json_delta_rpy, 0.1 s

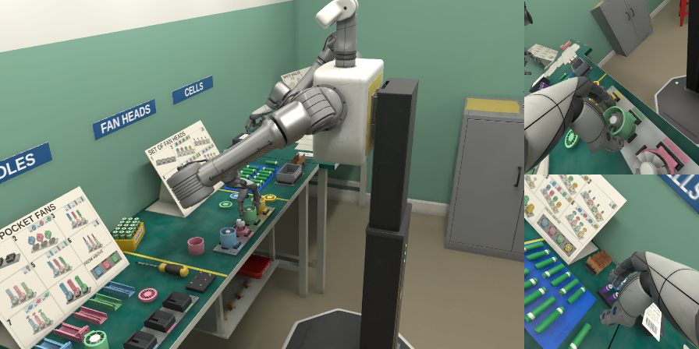R 573 -499 168, 1 0 -100, 96 26 1, 56, tips 13 15 134, 25 87 136, 7 87 136, -11 43 71. L 391 33 63, -1 2 -100, 24 97 1, 59, tips 12 -13 134, 26 -88 135, 6 -88 135, -11 -44 71. Base. Camera -269 1404 863, 37 -84 -40, -92 -39 -4

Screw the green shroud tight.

{"left": {"rotation": {"roll": 0.1, "pitch": 0.1, "yaw": 2.2}, "grip": 0.57}}
